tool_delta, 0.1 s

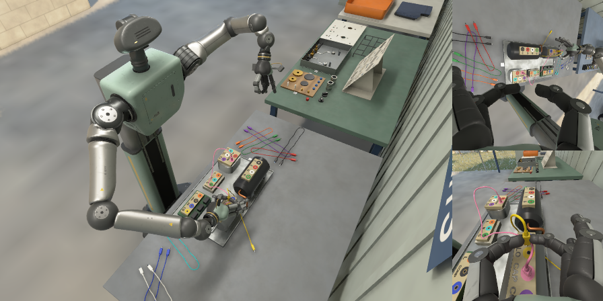R -24 1091 679, 45 37 81, 88 -3 -47, 6, tips 0 -14 129, 23 78 145, 0 10 131, -23 78 145. L 131 834 1074, -9 83 -56, -53 -52 -68, 22, tips 0 21 129, 23 -103 129, 0 -19 130, -23 -100 132. Base. Camera 1247, -3 75 66, 100 4 0

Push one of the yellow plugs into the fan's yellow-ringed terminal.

R496498496500502500494t500511494i500499500m500482488r500500500 L500500500500500500501t500500500i500501500m500500500r500496496 B500500500
